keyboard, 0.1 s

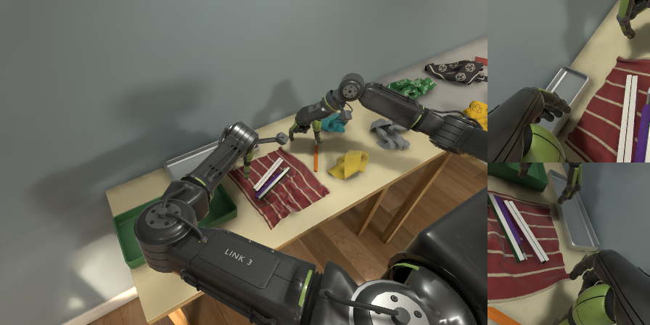R 190 662 710, 0 100 -1, -99 1 14, 54, tips 15 -2 124, 15 89 124, 6 44 75, -10 40 66, -21 39 59. L -11 653 596, 0 100 -1, 10 -1 -99, 79, tips 15 -1 125, 21 -94 126, 4 -97 126, -12 -97 122, -28 -98 106. Base. Camera 1515, -2 74 68, 100 2 0

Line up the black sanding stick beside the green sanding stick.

R> d3 s1 e1 x10 index 1 -9 -11 L> d2 q1 x2 thumb 0 6 0 index 0 -6 1 middle 0 -4 1 ring 0 1 0 little 1 3 1
